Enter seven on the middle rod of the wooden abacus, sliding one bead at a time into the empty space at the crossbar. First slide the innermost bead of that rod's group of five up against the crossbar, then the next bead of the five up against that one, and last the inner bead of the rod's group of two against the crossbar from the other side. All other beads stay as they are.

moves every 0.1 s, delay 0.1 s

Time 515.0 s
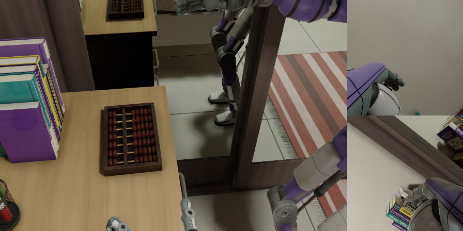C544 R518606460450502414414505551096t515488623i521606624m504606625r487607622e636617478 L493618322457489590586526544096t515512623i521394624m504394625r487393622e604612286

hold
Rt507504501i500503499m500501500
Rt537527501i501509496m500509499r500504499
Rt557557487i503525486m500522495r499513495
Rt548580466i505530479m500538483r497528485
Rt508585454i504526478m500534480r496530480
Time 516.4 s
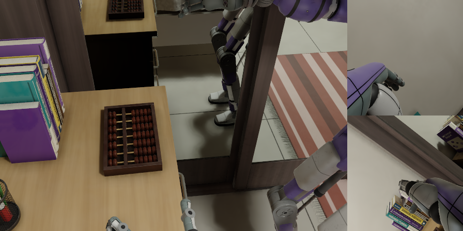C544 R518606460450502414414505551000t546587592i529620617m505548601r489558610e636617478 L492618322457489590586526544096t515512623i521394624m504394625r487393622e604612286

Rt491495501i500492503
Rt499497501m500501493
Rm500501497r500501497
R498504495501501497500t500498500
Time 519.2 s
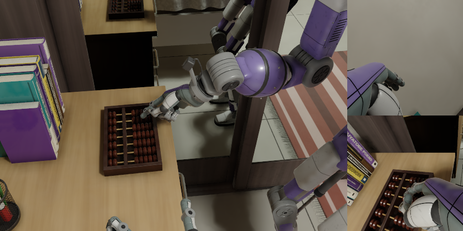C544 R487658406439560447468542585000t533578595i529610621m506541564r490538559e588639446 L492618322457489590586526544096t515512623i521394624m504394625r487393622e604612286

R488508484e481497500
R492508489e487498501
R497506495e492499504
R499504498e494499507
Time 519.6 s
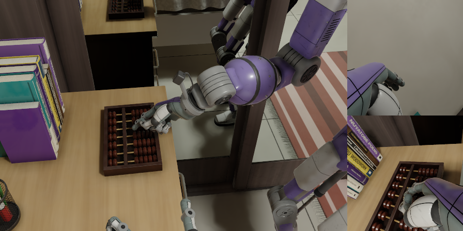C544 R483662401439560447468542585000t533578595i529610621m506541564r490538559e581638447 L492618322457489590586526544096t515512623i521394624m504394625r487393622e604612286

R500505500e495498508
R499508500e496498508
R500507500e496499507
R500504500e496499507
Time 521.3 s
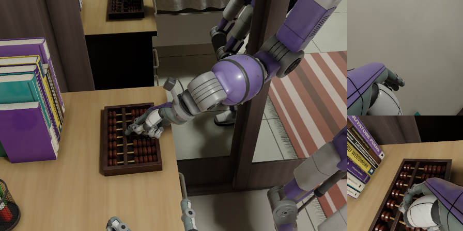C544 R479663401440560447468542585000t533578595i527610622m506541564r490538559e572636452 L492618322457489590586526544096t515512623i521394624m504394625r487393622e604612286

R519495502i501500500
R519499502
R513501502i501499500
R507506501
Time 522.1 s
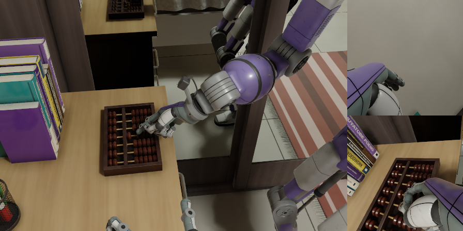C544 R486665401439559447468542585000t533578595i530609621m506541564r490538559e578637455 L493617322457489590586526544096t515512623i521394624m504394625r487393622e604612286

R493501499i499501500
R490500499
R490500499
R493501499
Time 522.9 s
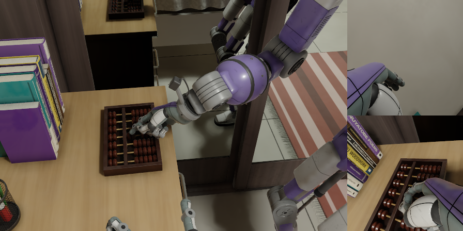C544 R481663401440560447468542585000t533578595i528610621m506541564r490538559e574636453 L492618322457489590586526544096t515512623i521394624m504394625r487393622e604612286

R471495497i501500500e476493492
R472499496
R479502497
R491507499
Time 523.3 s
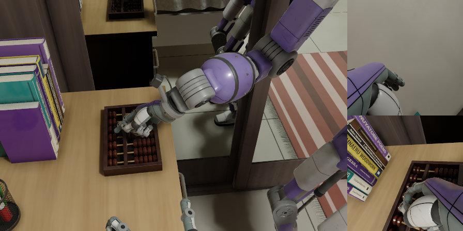C544 R470662399440560447468542585000t533578595i529610621m506541564r490538559e566634449 L492618322457489590586526544096t515512623i521394624m504394625r487393622e604612286

R497508500
R500507500
R501504500
R504502500i500499501
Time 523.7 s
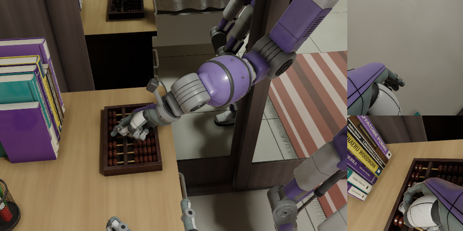C544 R470664399439559447468542585000t533578595i529610621m506541564r490538559e566634449 L492617322457489590586526544096t515512623i521394624m504394625r487393622e604612286

R508501501
R510501501
R510501501i498500500
R507501501
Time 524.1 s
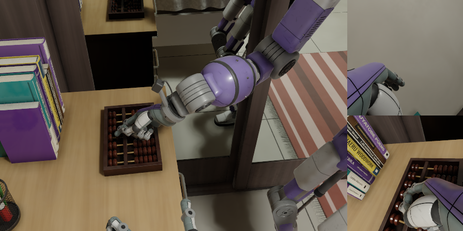C544 R473665400439560447468542585000t533578595i530609622m506541564r490538559e569635450 L493618322457489590586526544096t515512623i521394624m504394625r487393622e604612286

R504500501
R502495500
R503489501e498499504
R506482504e500499508
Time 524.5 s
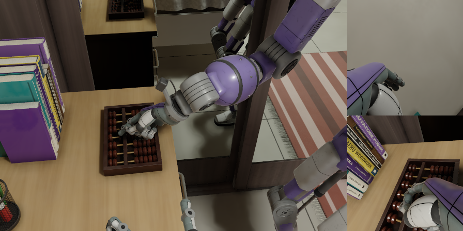C544 R475662400440560447468542585000t533578595i528610621m506541564r490538559e570635451 L492618322457489590586526544096t515512623i521394624m504394625r487393622e604612286

R511478510e506501510
R519475518i501500500e516503512
R526474523e520503518
R529473526e521500523
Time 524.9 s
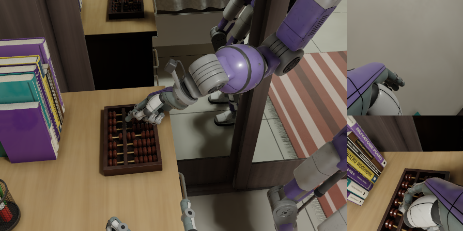C544 R482652407440560447468542585000t533578595i529610621m506541564r490538559e575636456 L493617322458489590586526544096t515512623i521394624m504394625r487393622e604612286

R530474527e520498525
R525479523e517497522
R519486517e512498517
R510491509
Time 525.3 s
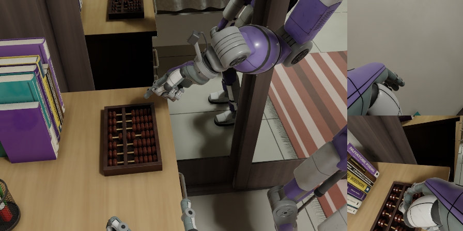C544 R493643416439559447468542585000t533578595i529610621m506541564r490538559e582635465 L493618322458489590586526544096t515512623i521394624m504394625r487393622e603612286

hold
R500500500
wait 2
Rt500494508i499500501m500499505
Rt497474523i496499501m500499522r500497514
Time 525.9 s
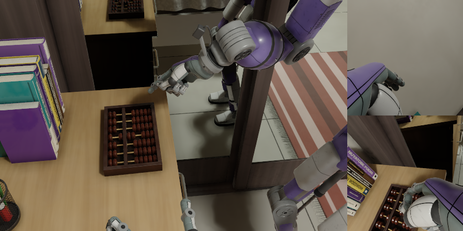C544 R494643417440560447468542585000t533577595i529610621m506540564r490538559e583635466 L493617322457489590586526544096t515512623i521394624m504394625r487393622e604612286

Rt490436531i494497502m499526552r499509545
Rt487427520i494496502m499559553r498547560
Rt486444505m499557533r498564544
Rt491468496m500535508r499551515
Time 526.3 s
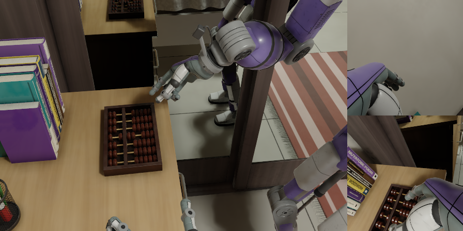C544 R494643417440560447468542585068t522510627i522607624m504579624r488564618e583635466 L493618322457489590586526544096t515512623i521394624m504394625r487393622e604612286

Rt495485497m500517500r500523500
Rr500513498
hold
hold
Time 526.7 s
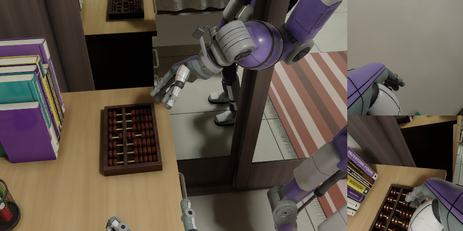C544 R494643417439560447468542585096t515489623i521606624m504605626r488604622e583635466 L492618322457489590586526544096t515512623i521394624m504394625r487393622e604612286

hold
hold
hold
hold
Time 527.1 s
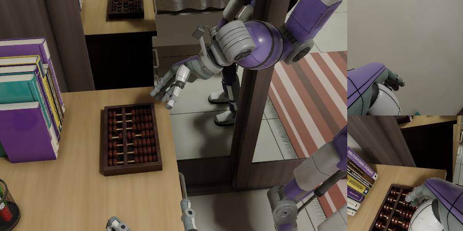C544 R494643417439560447468542585096t515488623i521606624m504606625r488606622e583635466 L492618322457489590586526544096t515512623i521394624m504394625r487393622e604612286

hold
hold
hold
hold
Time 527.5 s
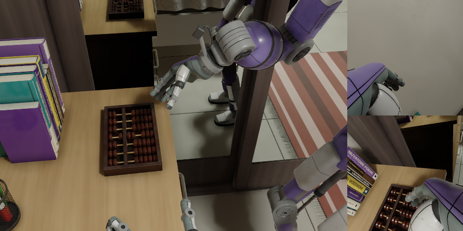C544 R494643417439560447468542585096t515488623i521606624m504606625r488606622e583635466 L492618322457489590586526544096t515512623i521394624m504394625r487393622e604612286

hold
hold
hold
hold
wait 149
done
